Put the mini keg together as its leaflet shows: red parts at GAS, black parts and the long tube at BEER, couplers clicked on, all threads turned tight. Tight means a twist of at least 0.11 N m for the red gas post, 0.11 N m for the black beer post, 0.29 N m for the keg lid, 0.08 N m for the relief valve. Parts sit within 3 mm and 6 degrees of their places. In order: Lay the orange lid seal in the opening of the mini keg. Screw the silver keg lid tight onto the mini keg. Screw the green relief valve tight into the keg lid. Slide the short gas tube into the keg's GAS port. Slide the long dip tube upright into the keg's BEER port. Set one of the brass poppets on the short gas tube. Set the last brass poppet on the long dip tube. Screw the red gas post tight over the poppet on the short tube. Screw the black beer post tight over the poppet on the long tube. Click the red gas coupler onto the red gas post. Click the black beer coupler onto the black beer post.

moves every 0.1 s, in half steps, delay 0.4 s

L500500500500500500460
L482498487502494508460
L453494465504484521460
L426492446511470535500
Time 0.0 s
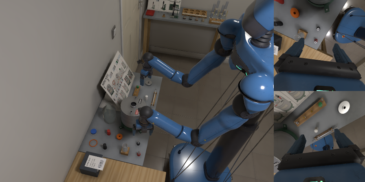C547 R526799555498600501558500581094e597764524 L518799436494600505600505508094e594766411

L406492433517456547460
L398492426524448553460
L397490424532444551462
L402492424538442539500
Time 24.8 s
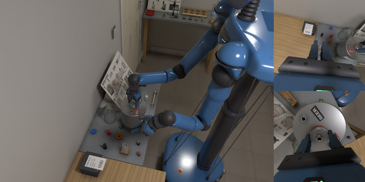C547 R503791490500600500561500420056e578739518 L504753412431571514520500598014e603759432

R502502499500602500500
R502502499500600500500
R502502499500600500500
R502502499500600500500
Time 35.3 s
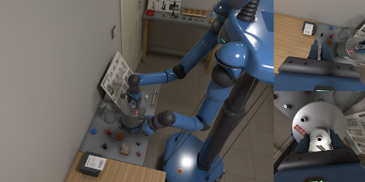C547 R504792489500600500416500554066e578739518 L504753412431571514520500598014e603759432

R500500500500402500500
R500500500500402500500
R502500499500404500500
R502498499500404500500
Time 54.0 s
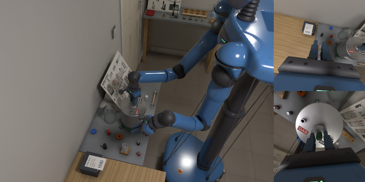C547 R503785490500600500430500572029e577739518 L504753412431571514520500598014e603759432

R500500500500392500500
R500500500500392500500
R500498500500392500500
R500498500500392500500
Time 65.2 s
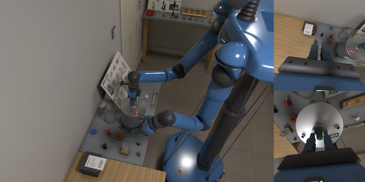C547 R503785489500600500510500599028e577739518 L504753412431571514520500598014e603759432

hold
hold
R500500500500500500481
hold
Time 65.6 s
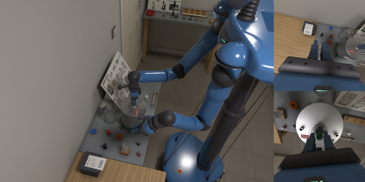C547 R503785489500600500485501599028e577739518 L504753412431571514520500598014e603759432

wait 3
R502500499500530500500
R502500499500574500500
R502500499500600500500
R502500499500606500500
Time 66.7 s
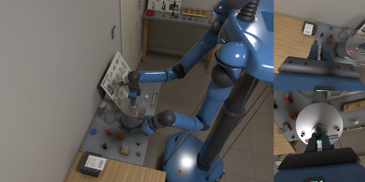C547 R503785490500600499542501591019e577739518 L504753412431571514520500598014e603759432

R500500497500608500500
R500500497500606500500
R499500498500606500500
R499500498500608500500
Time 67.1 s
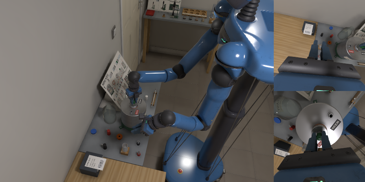C547 R503785490500600500595500530019e577739518 L504753412431571514520500598014e603759432

R499500498500608500500
R499500498500608500500
R499500498500608500500
R499500498500608500500
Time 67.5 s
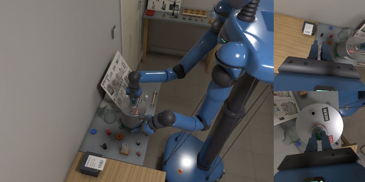C547 R504785490500600500587500450019e577739518 L504753412431571514520500598014e603759432

R499500498500608500500
R499500498500608500500
R497500500500608500500
R497500500500608500500
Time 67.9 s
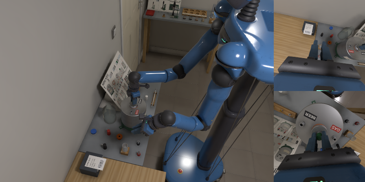C547 R504786490500600501521501402019e577739518 L504753412431571514520500598014e603759432

R498500501500608500500
R498500501500608500500
R498500501500608500500
R500500500500608500500
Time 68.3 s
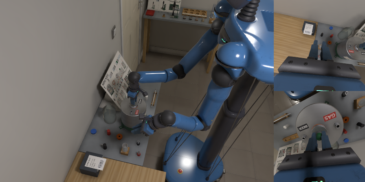C547 R504786489500600500442501419019e577739518 L504753412431571514520500598014e603759432

R500500500500608500500
R500500500500608500500
R500500500500608500500
R500500500500606500500
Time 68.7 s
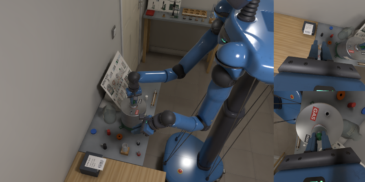C547 R503786489500600500401500489019e577739518 L504753412431571514520500598014e603759432

R500500500500578500500
R500500500500534500500
R500500500500508500500
hold
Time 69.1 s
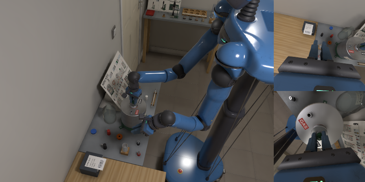C547 R503786489500600500425500566019e577739518 L504753412431571514520500598014e603759432

hold
hold
hold
hold
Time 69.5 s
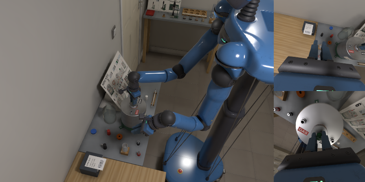C547 R503786489500600500444500583019e577739518 L504753412431571514520500598014e603759432

hold
R502502499500500500510
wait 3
R500500500
hold
R500498500500490500500
R501500502500452500500
R501500502500416500500
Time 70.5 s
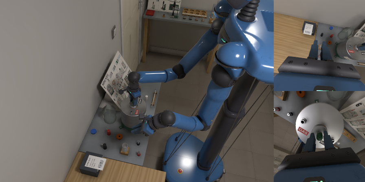C547 R503786489500600500444500583029e577739518 L504753412431571514520500598014e603759432

R500500500500402500500
R500500500500400500500
R500500500500400500500
R500498500500400500500
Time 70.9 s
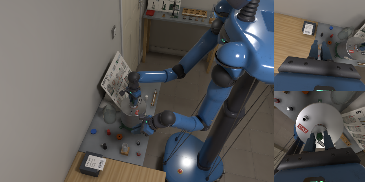C547 R503786490500600500419500559029e577739518 L504753412431571514520500598014e603759432

R500498500500400500500
R500500500500400500500
R502500499500400500500
R502500499500400500500
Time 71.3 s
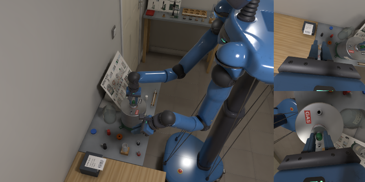C547 R503786489500600500401500485029e577739518 L504753412431571514520500598014e603759432

R500500500500398500500
R500500500500398500500
R501500502500400500500
R501498502500410500500
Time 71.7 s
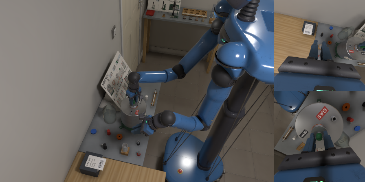C547 R503786489500600500440500420029e577739518 L504753412431571514520500598014e603759432

R500498500500446500500
R500500500
hold
hold
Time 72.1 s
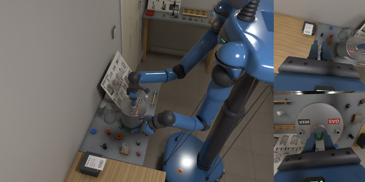C547 R503786489499600500511500401029e577739518 L504753412431571514520500598014e603759432

R500500500500500500481
hold
hold
hold
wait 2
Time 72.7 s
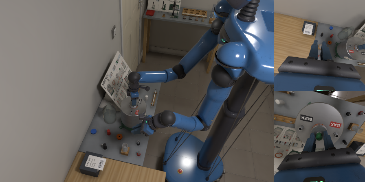C547 R503786489499600500518500402029e577739518 L504753412431571514520500598014e603759432

R502498499500510500500
R502498499500544500500
R502498499500578500500
R502498499500592500500
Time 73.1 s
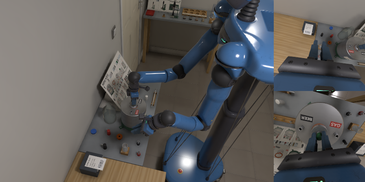C547 R503786490499600500518500402019e577739518 L504753412431571514520500598014e603759432

R502498499500594500500
R502498499500594500500
R502498499500594500500
R502498499500594500500
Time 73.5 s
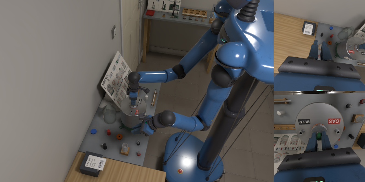C547 R503786490499600500477500403019e577739518 L504753412431571514520500598014e603759432

R500498497500594500500
R500498497500594500500
R500498497500594500500
R499498498500594500500
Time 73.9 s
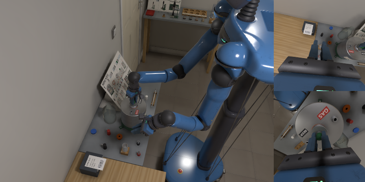C547 R503786490500600500418500443019e577739518 L504753412431571514520500598014e603759432

R500498500500586500500
R501498502500552500500
R501500502500518500500
hold
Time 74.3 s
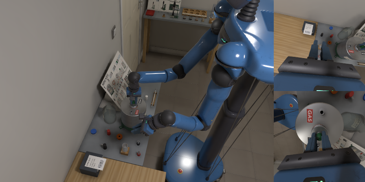C547 R503786489500600500401500511019e577739518 L504753412431571514520500598014e603759432

hold
R501500502500540500500
R501500502500572500500
R501500502500552500500
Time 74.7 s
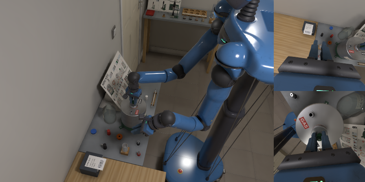C547 R503786489500600500409500542018e577739518 L504753412431571514520500598014e603759432

hold
hold
hold
R500500500500502500513
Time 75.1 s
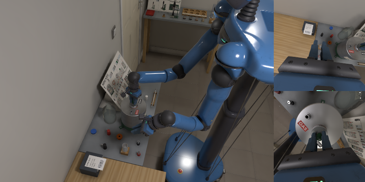C547 R503786489500600500426500568019e577739518 L504753412431571514520500598014e603759432

hold
hold
hold
hold
hold
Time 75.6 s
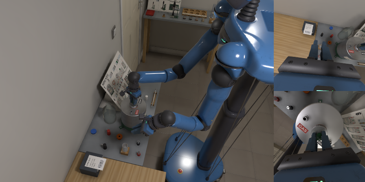C547 R503786489500600500429500570018e577739518 L504753412431571514520500598014e603759432

R501482504
R501456514500502503500
R500442540496506515500
R498448576491510529500
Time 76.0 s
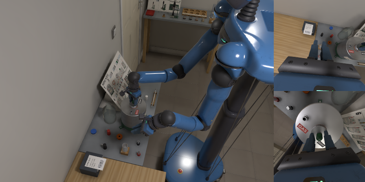C547 R503786489500600500429500571031e577739518 L504753412431571514520500598014e603759432

R496464602488516538500
R496482612485520543500
R495512605482520546500
R493550592479522545500
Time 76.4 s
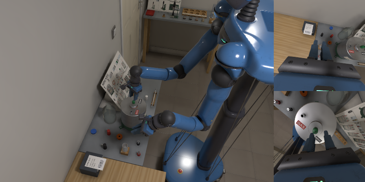C547 R503775498488599497433494574031e582743524 L504753412431571514520500598014e603759432

R492578570477522539500
R495596551476520532500
R498606538479518525500
R499610533479518518500
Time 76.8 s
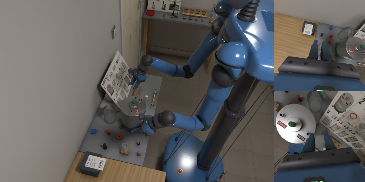C547 R501778521455588488449486585031e602754536 L504753412431571514520500598014e603759432

R499604528481514511500
R501594524486512508500
R501580519489508505500
R502564513494504502500
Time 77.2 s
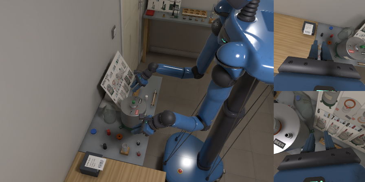C547 R500800530437575481464493593031e617758539 L504753412431571514520500598014e603759432

R503546508498502501500
R501528502
R500514500
hold
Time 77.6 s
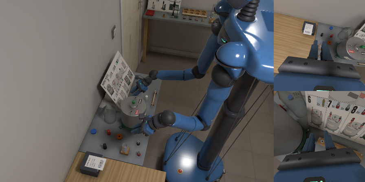C547 R500818535433571478469500595031e617758540 L504753412431571514520500598014e603759432

hold
R500500500
hold
R500510500
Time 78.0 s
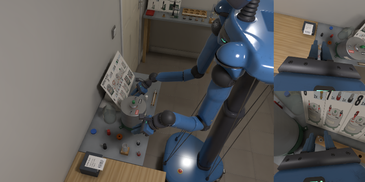C547 R500822535433571479470500595031e616758540 L504753412431571514520500598014e603759432

R500526500
R500532500
R503528500
R503518500
hold
R500500500
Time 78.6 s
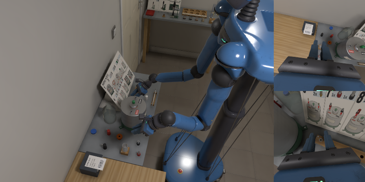C547 R500826535433571479470500595031e614757540 L504753412431571514520500598014e603759432

hold
hold
R500500500500500500468
hold
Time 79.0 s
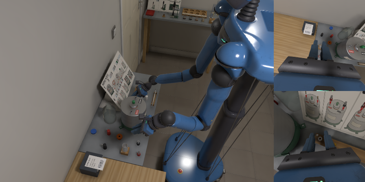C547 R500829535433571479470500595031e614757541 L504753412431571514520500598014e603759432

hold
hold
hold
hold
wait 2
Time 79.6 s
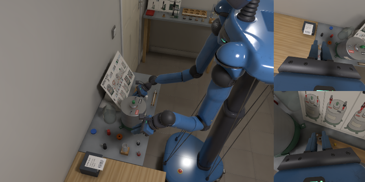C547 R500829535433571479470500595013e614757541 L504753412431571514520500598014e603759432

R500474500
R500444497
R499418488500498500500
R501400477499494498500
R499388471499492498500
R497386470500490500500
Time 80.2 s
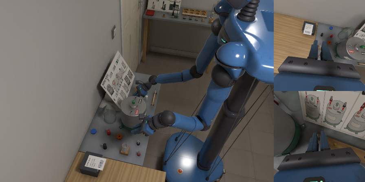C547 R500825535432571479470500595012e616758540 L504753412431571514520500598014e603759432

R497386465500488500500
R497384462500488500500
R498386460499486498500
R497388452499486498500
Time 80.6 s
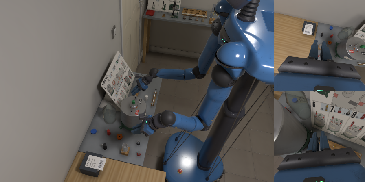C547 R500803530434571476466500594012e619758540 L504753412431571514520500598014e603759432

R495396436500486500500
R494412420500484500500
R494444400500484500500
R494476388500486500500
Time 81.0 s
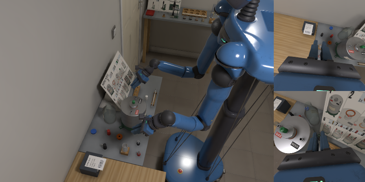C547 R500777522437571470457500590012e613757539 L504753412431571514520500598014e603759432

R494506383498488501500
R495526389498490501500
R496542406498492501500
R497550425498492501500
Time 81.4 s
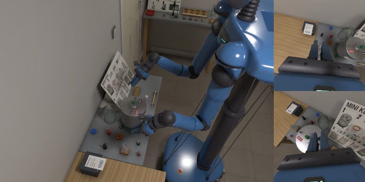C547 R499762502440572463447500585012e604755534 L504753412431571514520500598014e603759432

R500548446498494501500
R499540461
R499528478
R500518493
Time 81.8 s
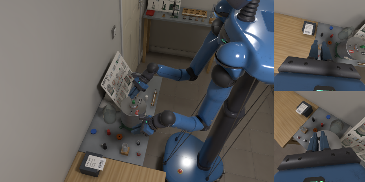C547 R498768479443571459441500581012e602754529 L504753412431571514520500598014e603759432

R500508500500498500500
R500502500
hold
hold
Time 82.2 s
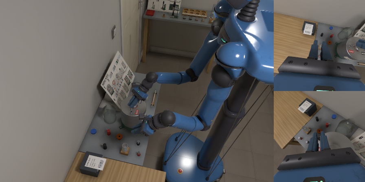C547 R498776472444571458440500580012e602754527 L504753412431571514520500598014e603759432

hold
R500504500
R500508500
R501510502
R501510502
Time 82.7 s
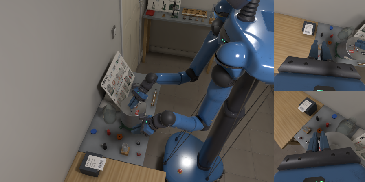C547 R498777472444571457439500579012e602754527 L504753412431571514520500598014e603759432

R500510500
R500510500
R502512499
R500512500
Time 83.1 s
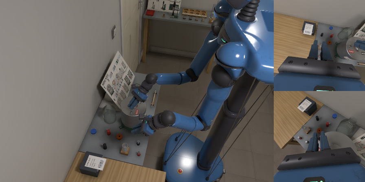C547 R498779472444571457439500579012e603754528 L504753412431571514520500598014e603759432

R500510500
R501510502
R501510502
R500510500
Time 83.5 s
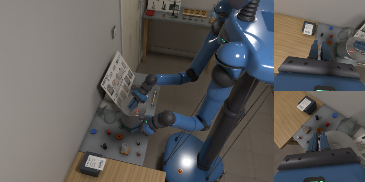C547 R498781472444571457439500579012e603754528 L504753412431571514520500598014e603759432

R500512500
R500510500
R500510500
R502510499
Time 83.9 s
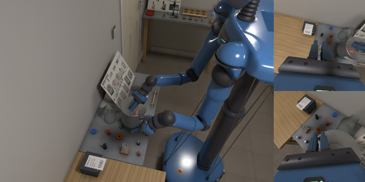C547 R498784472444571457439500579012e603754528 L504753412431571514520500598014e603759432

R502510499
R500510500
R500506500
hold
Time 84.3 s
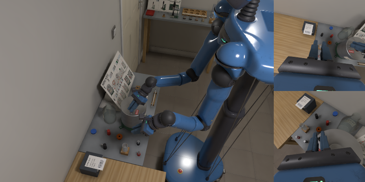C547 R498786472444571457439500579012e604754528 L504753412431571514520500598014e603759432

hold
R500502500500500500516
hold
hold
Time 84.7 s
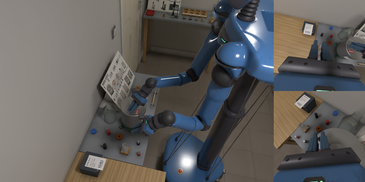C547 R498788472444571457439500579012e604754528 L504753412431571514520500598014e603759432

hold
hold
R500498500
hold
hold
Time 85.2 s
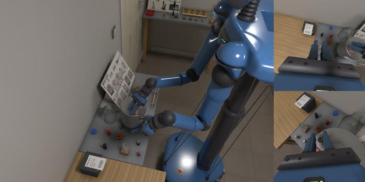C547 R498788472444571457439500579028e604754528 L504753412431571514520500598014e603759432

R501462502501500504500
R503426508503498508503
R518422539504494512500
R534436574506492518500
R547460597505492521500
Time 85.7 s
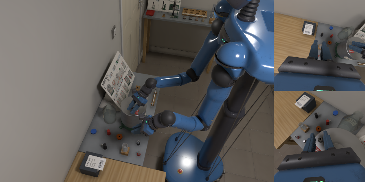C547 R498785472443570457439499579028e604754528 L504753412431571514520500598014e603759432

R552482608508492521503
R555498611508490521500
R556512610509486518500
R554526607509486513500
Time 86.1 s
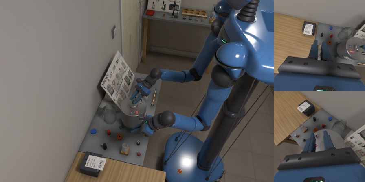C547 R504771486437564457436488576031e615757534 L504753412431571514520500598014e603759432

R553540603509484508500
R552554598508480504500
R551568594508478497500
R551578589506476488500
